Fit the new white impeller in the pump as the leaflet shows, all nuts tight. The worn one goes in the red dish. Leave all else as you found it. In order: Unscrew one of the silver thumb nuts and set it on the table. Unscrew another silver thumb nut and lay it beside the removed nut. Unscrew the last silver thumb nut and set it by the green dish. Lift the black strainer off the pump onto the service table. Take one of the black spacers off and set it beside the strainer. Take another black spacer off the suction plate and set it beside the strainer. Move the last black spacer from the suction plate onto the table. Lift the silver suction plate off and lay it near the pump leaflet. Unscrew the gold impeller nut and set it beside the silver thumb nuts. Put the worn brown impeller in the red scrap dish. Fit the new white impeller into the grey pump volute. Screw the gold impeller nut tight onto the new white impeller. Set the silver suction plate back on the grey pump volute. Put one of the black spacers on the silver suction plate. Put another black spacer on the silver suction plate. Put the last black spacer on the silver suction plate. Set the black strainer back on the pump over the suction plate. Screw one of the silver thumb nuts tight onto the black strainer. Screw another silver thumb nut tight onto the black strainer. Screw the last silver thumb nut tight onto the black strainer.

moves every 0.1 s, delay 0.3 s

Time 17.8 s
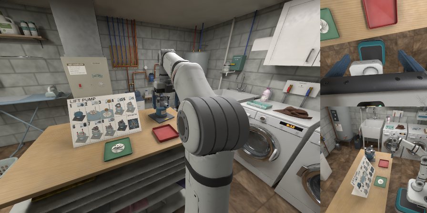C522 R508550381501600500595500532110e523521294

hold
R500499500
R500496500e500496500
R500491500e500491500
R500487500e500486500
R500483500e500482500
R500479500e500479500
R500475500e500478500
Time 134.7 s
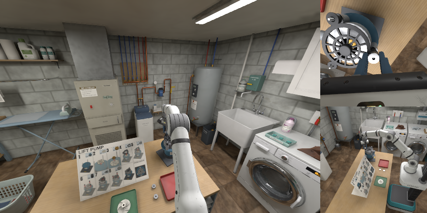C522 R512640444500600499415500553024e521560354

hold
hold
R500497501501500500510
hold
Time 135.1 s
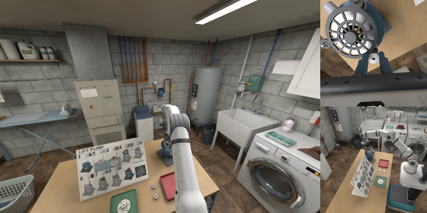C522 R513640444500600499401500514024e521560354

hold
hold
R500501499500505500500
R500502499500524500500
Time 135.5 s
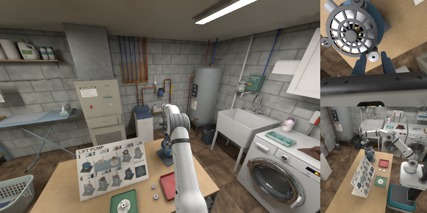C522 R512639445500600500401500513034e521560354

R500503499500544500500
R500503500500555501500
R500501500500558501500
R501500500500558500500
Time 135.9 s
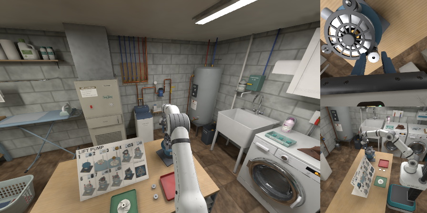C522 R512640444500600500406500535034e521560354

R500499499499558500500
R500500500499558500500
R500500500500558500500
R500500500500558500500
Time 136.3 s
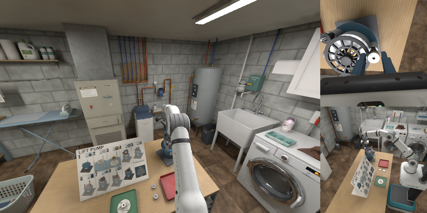C522 R513640445500600500462500593034e521560354

R500499499500558500500
R500499500500558500500
R500500500500558500500
R500500500500558501500
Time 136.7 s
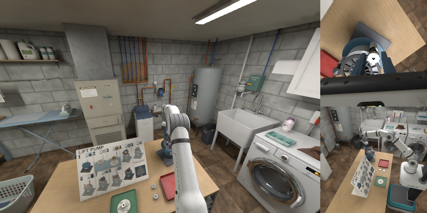C522 R512640445500600500543500590034e521560354

R500500500500558501500
R500499500500558500500
R500499499499558500500
R500500499499558500500
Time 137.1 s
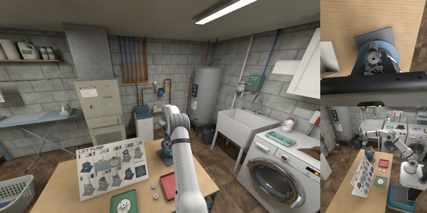C522 R513640445500600500596500529034e521560354

R501500500500558501500
R500500500500558500500
R500499500500558500500
R500499500500558500500
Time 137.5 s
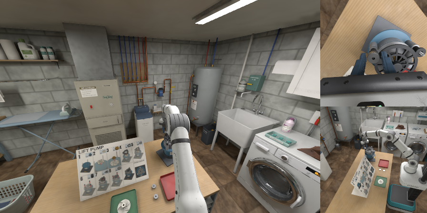C522 R513640444500600500586500448034e521560354

R500499500500558500500
R500500499500558500500
R500500500500558500500
R500500500500558501500
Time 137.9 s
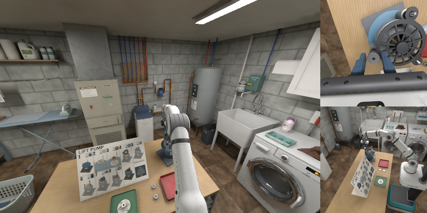C522 R513640444500600500519500402034e521560354

R500499500500558501500
R500500499500558500500
R500499500500554500466
R500500500500535500500
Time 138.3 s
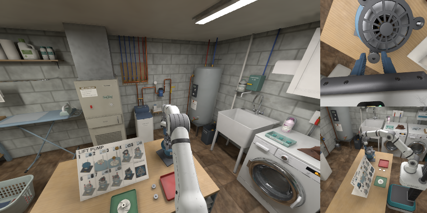C522 R512640444500600500440500420034e521560354

R500499500500514500500
hold
hold
hold
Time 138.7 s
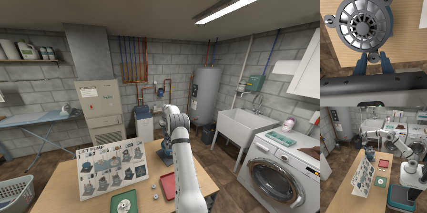C522 R512640444500600500405500470027e521560354

R500500500500496500500
R500499500500477500500
R500497500500456500500
R500496500500444500500
R500495500501442500500
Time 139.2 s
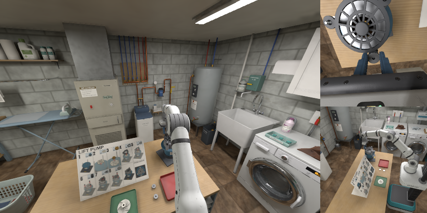C522 R512640444500600500405500468026e521560354

R500495500501442500500
R500495500501442500500
R500495500501442500500
R500495500501442500500
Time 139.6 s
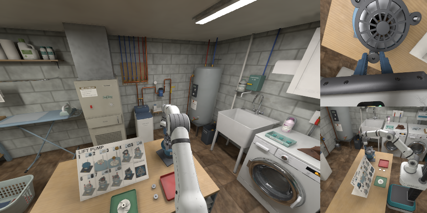C522 R512640444500600500449500414026e521560354

R500495500501442500500
R500495500501442500500
R500495500501442500500
R500495500501442500500
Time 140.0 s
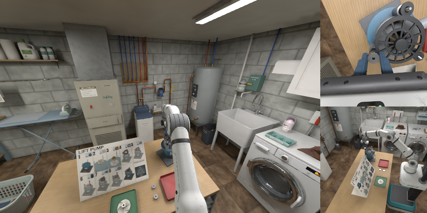C522 R512640444500600499529499404026e521560354

R500495500501442500500
R500495500501442500500
R500495500501441501500
R500495500501441501500
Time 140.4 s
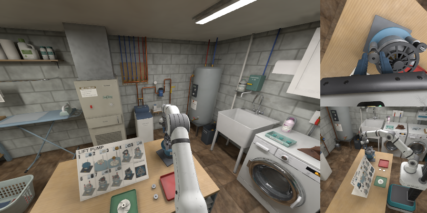C522 R512640444500600499590499457026e521560354

R500496500501442500500
R500496500501442500500
R500496500501442500500
R500496500501442500500
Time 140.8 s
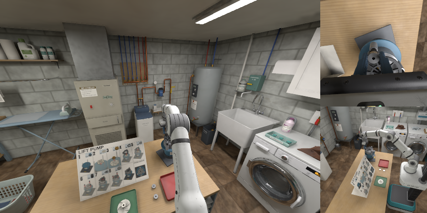C522 R512640444500600499592500539026e521560354

R500496500501442500500
R500496500501442500500
R500496500501442500500
R500496500501442500500
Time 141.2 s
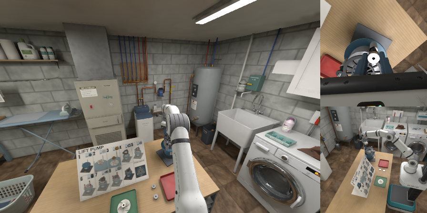C522 R512640444500600500533500594026e521560354

R500496500501442500500
R500496500501442500500
R500496500500442500500
R500496500500446501500
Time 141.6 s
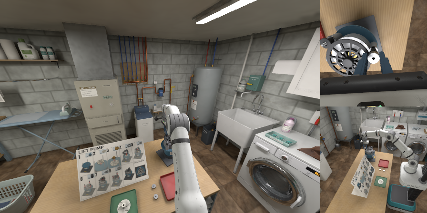C522 R512640444501600500453500588026e521560354

R500496500501465501500
R500496500501486500500
hold
hold
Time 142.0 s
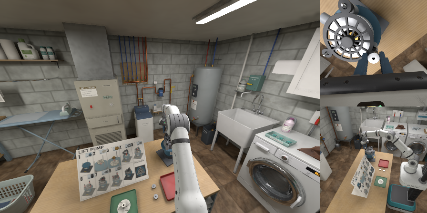C522 R512640444500600499403501526026e521560354

R500496500500500500510
R500496500500500500508
hold
hold
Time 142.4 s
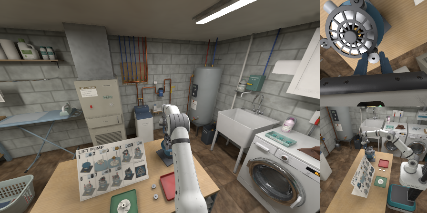C522 R512640444500600500401500514026e521560354

R501502499500504500500
R501503499500524500500
R500503499500545500500
R500502499500556500500
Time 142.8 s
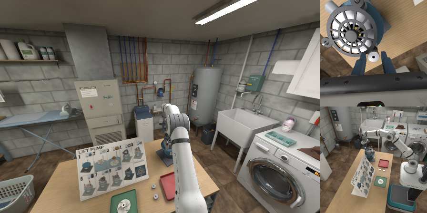C522 R512639445500600500401500514034e521560354

R500502500500558500500
R500500500500559501500
R500500500500559501500
R500500500500558500500
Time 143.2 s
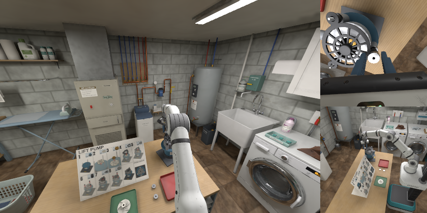C522 R513640444500600500428500570034e521560354

R500500500499558500500
R500499500499558500500
R500499500500558500500
R500500499500559500500
